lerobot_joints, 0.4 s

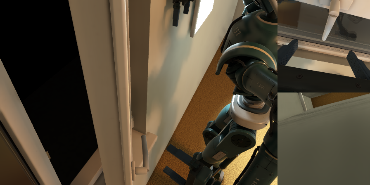R joints 130 8 -90 86 -51 98 -99, 350 40 1294, 0 0 -100, 0 -100 0, 110. L joints 39 128 -120 102 55 88 -68, 161 563 1114, 97 -23 0, 0 -1 100, 110. Torso joints 478. Camera 67 938 1762, 34 -63 -70, -88 -47 0
{"right_j1.pos": 129.5, "right_j2.pos": 7.6, "right_j3.pos": -89.7, "right_j4.pos": 85.9, "right_j5.pos": -51.0, "right_j6.pos": 97.6, "right_j7.pos": -98.9, "right_grip.pos": 100, "left_j1.pos": 38.7, "left_j2.pos": 128.3, "left_j3.pos": -119.6, "left_j4.pos": 101.7, "left_j5.pos": 55.5, "left_j6.pos": 88.0, "left_j7.pos": -67.9, "left_grip.pos": 100, "t1.pos": 477.6}

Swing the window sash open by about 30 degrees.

{"right_j1.pos": 129.6, "right_j2.pos": 7.6, "right_j3.pos": -89.7, "right_j4.pos": 85.9, "right_j5.pos": -51.0, "right_j6.pos": 97.6, "right_j7.pos": -98.9, "right_grip.pos": 100, "left_j1.pos": 38.8, "left_j2.pos": 128.2, "left_j3.pos": -119.9, "left_j4.pos": 101.3, "left_j5.pos": 55.3, "left_j6.pos": 88.5, "left_j7.pos": -67.8, "left_grip.pos": 100, "t1.pos": 477.6}
